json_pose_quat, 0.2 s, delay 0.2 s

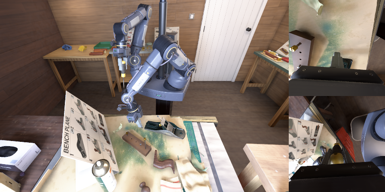R 299 -141 316, 24 6 -97, -96 14 -23, 32. L 460 44 28, -2 26 -97, -99 -10 -1, 0. Base. Camera 939 345 670, -71 -38 -59, -44 90 -5
{"right": {"position": [0.299, -0.141, 0.316], "rotation": [0.113, -0.651, 0.748, -0.057], "gripper": 0.032}, "left": {"position": [0.460, 0.044, 0.028], "rotation": [0.089, -0.737, 0.664, 0.095], "gripper": 0.000}, "base": [0.000, 0.000, 0.000]}

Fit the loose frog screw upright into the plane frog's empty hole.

{"right": {"position": [0.299, -0.141, 0.317], "rotation": [0.113, -0.651, 0.748, -0.058], "gripper": 0.000}, "left": {"position": [0.460, 0.047, 0.038], "rotation": [0.101, -0.735, 0.662, 0.111], "gripper": 0.022}}
